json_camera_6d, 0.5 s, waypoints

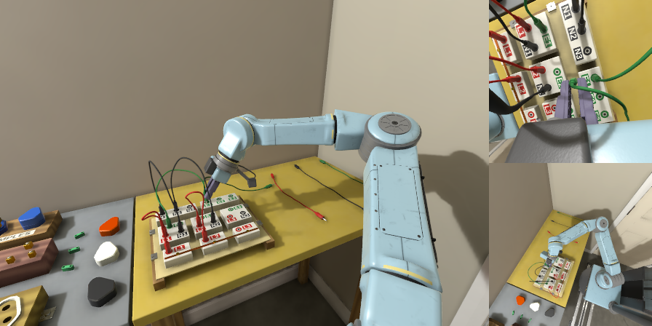R -99 85 619, -49 85 21, -29 -38 88, 10. Camera 426, -4 -91 -41
{"arm": {"position": [-0.099, 0.085, 0.619], "rotation": [-0.821, -0.371, -0.434, -0.290, -0.383, 0.877], "gripper": 0.010}}

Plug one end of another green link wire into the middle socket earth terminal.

{"arm": {"position": [-0.107, 0.101, 0.586], "rotation": [-0.771, -0.334, -0.542, -0.431, -0.353, 0.830], "gripper": 0.000}}
